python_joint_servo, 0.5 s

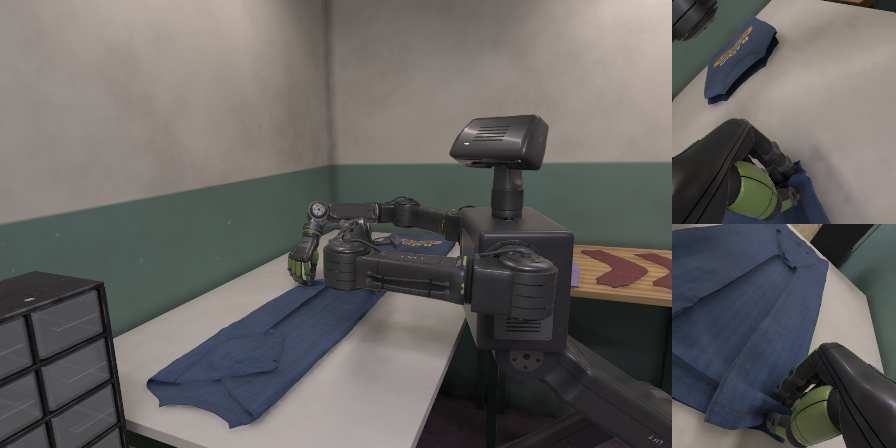R joints 89 58 -86 76 120 -72 -58, 527 -307 19, 0 1 -100, 31 95 1, 9, tips 14 29 125, 21 52 126, 4 55 126, -12 52 122, -28 57 109. L joints 92 -10 -90 82 104 -54 -20, 310 -251 19, 0 -2 -100, 32 95 -2, 8, tips 15 -32 125, 21 -54 126, 4 -56 126, -12 -52 122, -28 -60 110. Torso joints 219. Base. Camera 243 954 461, 15 -97 -20, -99 -14 -4
right.servo_j([1.562, 1.017, -1.501, 1.320, 2.098, -1.264, -1.018])
right.gripper.move(0.009)
right.move_thumb(0.014, 0.029, 0.125)
right.move_index(0.021, 0.052, 0.126)
right.move_middle(0.004, 0.055, 0.126)
right.move_ring(-0.012, 0.052, 0.122)
right.move_little(-0.028, 0.057, 0.109)
left.servo_j([1.614, -0.182, -1.565, 1.429, 1.818, -0.938, -0.353])
left.gripper.move(0.008)
left.move_thumb(0.015, -0.032, 0.125)
left.move_index(0.021, -0.054, 0.126)
left.move_middle(0.004, -0.056, 0.126)
left.move_ring(-0.012, -0.052, 0.122)
left.move_little(-0.028, -0.060, 0.110)
torso.move(0.219)
base.move(0.000, 0.000, 0.000)

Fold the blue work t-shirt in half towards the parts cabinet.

right.servo_j([1.555, 1.011, -1.501, 1.319, 2.098, -1.258, -1.017])
right.gripper.move(0.000)
right.move_thumb(0.016, 0.047, 0.121)
right.move_index(0.021, 0.043, 0.123)
right.move_middle(0.005, 0.048, 0.124)
right.move_ring(-0.012, 0.048, 0.122)
right.move_little(-0.028, 0.049, 0.109)
left.servo_j([1.609, -0.174, -1.571, 1.437, 1.815, -0.940, -0.355])
left.gripper.move(0.000)
left.move_thumb(0.016, -0.047, 0.122)
left.move_index(0.021, -0.044, 0.123)
left.move_middle(0.004, -0.050, 0.124)
left.move_ring(-0.012, -0.047, 0.122)
left.move_little(-0.027, -0.049, 0.109)
